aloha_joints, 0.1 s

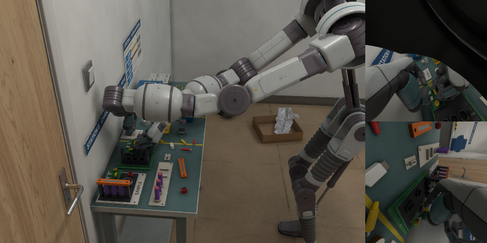R joints 64 -1 -60 65 18 -35 -52, 861 266 853, 85 -6 -53, -1 99 -13, 3, tips 22 43 153, 24 77 154, 9 56 79. L joints 78 18 -20 36 64 -95 -90, 877 269 908, 0 0 -100, 0 100 0, 0, tips 24 -45 133, 27 -71 136, 9 -54 93. Torso joints 517. Base. Camera 504 1614 1807, 10 -85 -52, -99 -11 -1
[1.358, 0.311, -0.352, 0.637, 1.109, -1.663, -1.565, 0.00, 0.024, -0.045, 0.133, 0.027, -0.071, 0.136, 0.009, -0.054, 0.093, 1.112, -0.017, -1.047, 1.140, 0.315, -0.611, -0.907, 0.02, 0.022, 0.043, 0.153, 0.024, 0.077, 0.154, 0.009, 0.056, 0.079, 0.517, 0.000, 0.000, 0.000]

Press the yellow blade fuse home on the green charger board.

[1.359, 0.311, -0.352, 0.635, 1.109, -1.663, -1.566, 0.00, 0.024, -0.045, 0.133, 0.027, -0.072, 0.136, 0.009, -0.054, 0.093, 1.104, -0.014, -1.038, 1.140, 0.326, -0.583, -0.902, 0.00, 0.024, 0.056, 0.149, 0.025, 0.065, 0.151, 0.009, 0.056, 0.079, 0.517, 0.000, 0.000, 0.000]
